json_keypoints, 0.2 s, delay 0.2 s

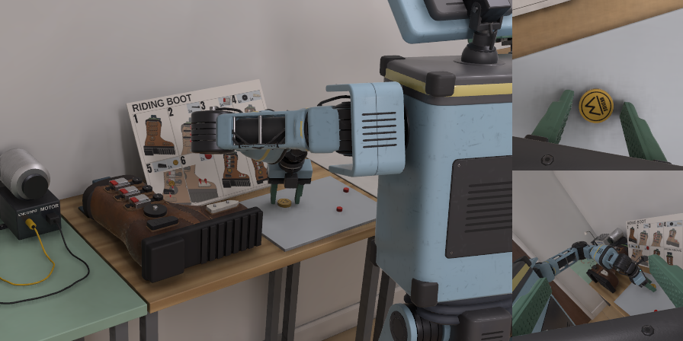R 344 -204 485, 12 99 -7, 93 -14 -35, 110. L 447 238 27, 28 -4 -96, -16 -99 -1, 53. Base. Camera -1331 857 978, 87 -26 -42, -27 -96 5
{"right": {"points": [328.8, -323.1, 494.1, 283.3, -195.2, 508.0, 403.7, -213.4, 462.8]}, "left": {"points": [412.9, 242.6, 142.5, 441.0, 201.8, 27.2, 452.5, 274.3, 27.7]}, "base": [0.0, 0.0, 0.000]}

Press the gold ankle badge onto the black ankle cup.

{"right": {"points": [328.5, -323.1, 494.2, 283.0, -195.2, 508.1, 403.5, -213.5, 462.9]}, "left": {"points": [413.2, 242.3, 140.8, 443.6, 214.0, 25.7, 451.2, 261.7, 26.1]}}
